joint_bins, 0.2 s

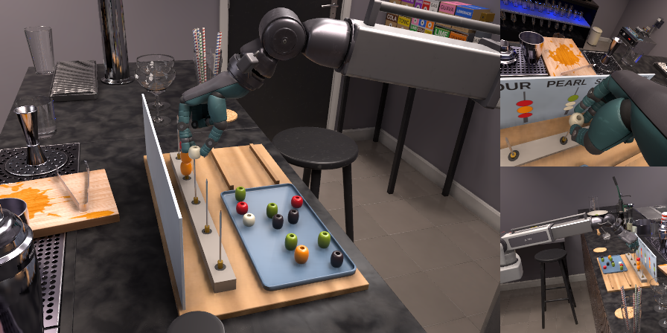R joints 30 99 223 -4 -59 33, 775 -397 141, 25 16 -95, 56 -83 0, 13, tips 16 33 122, 24 64 123, 6 59 123, -8 29 69, -17 30 62. Torso joints 699. Base. Camera 1088 220 471, -50 -73 -47, -84 55 4

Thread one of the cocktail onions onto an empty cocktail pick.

128 120 126 128 136 128 0 128 128 128 128 128 128 128 128 128 128 128 128 128 128 128 128 128 128 128
